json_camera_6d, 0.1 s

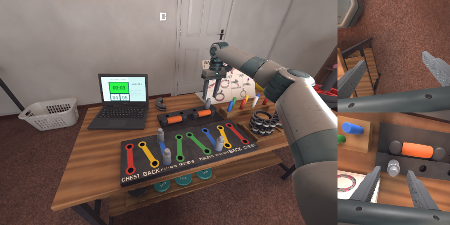R 247 -97 791, 0 81 59, -95 18 -25, 60. L -642 166 240, 0 81 59, -96 16 -21, 128. Base. Head -15 36. Camera 500, 0 -81 -59
{"right": {"position": [0.247, -0.097, 0.791], "rotation": [0.313, 0.560, -0.767, -0.950, 0.184, -0.253], "gripper": 0.060}, "left": {"position": [-0.642, 0.166, 0.240], "rotation": [0.267, 0.569, -0.778, -0.964, 0.159, -0.214], "gripper": 0.128}, "base": [0.000, 0.000, 0.000], "head": [-0.270, 0.631]}

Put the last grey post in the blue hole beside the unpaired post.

{"right": {"position": [0.247, -0.067, 0.813], "rotation": [0.312, 0.561, -0.767, -0.950, 0.183, -0.252], "gripper": 0.060}, "left": {"position": [-0.642, 0.166, 0.240], "rotation": [0.267, 0.570, -0.777, -0.964, 0.158, -0.215], "gripper": 0.128}, "base": [0.000, 0.000, 0.000], "head": [-0.269, 0.631]}
